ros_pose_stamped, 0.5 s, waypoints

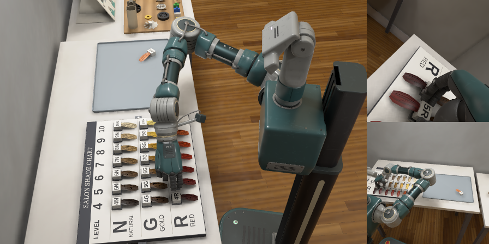R 348 154 47, 0 0 -100, -26 96 0, 23, tips 15 29 124, 24 67 125, 6 67 125, -10 42 56, -22 42 51. Base. Camera 210 867 1070, 11 -68 -73, -99 -15 0
pose: {position: {x: 0.3481, y: 0.1540, z: 0.0470}, orientation: {x: 0.133, y: -0.991, z: -0.002, w: 0.001}}
gripper: {position: 0.0232}
thumb: {thumb_x: 0.0154, thumb_y: 0.0288, thumb_z: 0.1241}
index: {index_x: 0.0236, index_y: 0.0671, index_z: 0.1249}
middle: {middle_x: 0.0064, middle_y: 0.0668, middle_z: 0.1248}
ring: {ring_x: -0.0098, ring_y: 0.0422, ring_z: 0.0562}
little: {little_x: -0.0217, little_y: 0.0416, little_z: 0.0514}
base: {forward: 0.0000, left: 0.0000, turn_left: 0.000}

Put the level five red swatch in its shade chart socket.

pose: {position: {x: 0.3478, y: 0.1538, z: 0.0399}, orientation: {x: 0.133, y: -0.991, z: -0.002, w: 0.000}}
gripper: {position: 0.0255}
thumb: {thumb_x: 0.0155, thumb_y: 0.0277, thumb_z: 0.1241}
index: {index_x: 0.0236, index_y: 0.0681, index_z: 0.1249}
middle: {middle_x: 0.0064, middle_y: 0.0679, middle_z: 0.1249}
ring: {ring_x: -0.0099, ring_y: 0.0421, ring_z: 0.0563}
little: {little_x: -0.0213, little_y: 0.0416, little_z: 0.0514}
base: {forward: 0.0000, left: -0.0002, turn_left: 0.000}
